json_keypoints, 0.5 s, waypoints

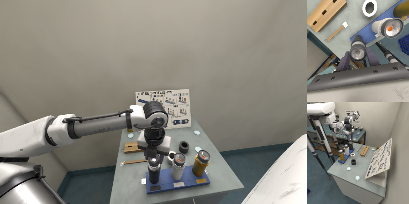R 455 -163 1079, 1 0 -100, -70 -72 -1, 47. Base. Camera 248 -44 1487, 75 -42 -51, -49 -87 0
{"arm": {"points": [453.4, -162.7, 1199.2, 477.9, -139.0, 1079.4, 431.3, -186.8, 1079.0]}, "base": [0.0, 0.0, 0.000]}

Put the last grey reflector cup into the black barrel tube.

{"arm": {"points": [452.0, -161.6, 1189.2, 472.6, -141.6, 1069.3, 433.1, -182.2, 1069.2]}, "base": [-0.4, -0.2, 0.000]}
